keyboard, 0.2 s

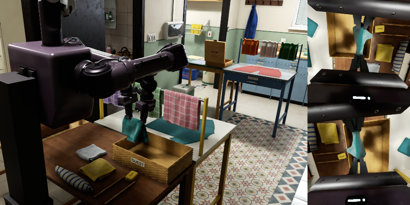R -37 580 1304, -11 99 9, 61 0 79, 7. L -113 580 1362, 11 99 -8, -61 0 -79, 7. Base. Camera 839, 1 34 94, 100 -3 0

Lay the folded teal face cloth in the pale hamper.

R> f22 x1 L> f22 x2
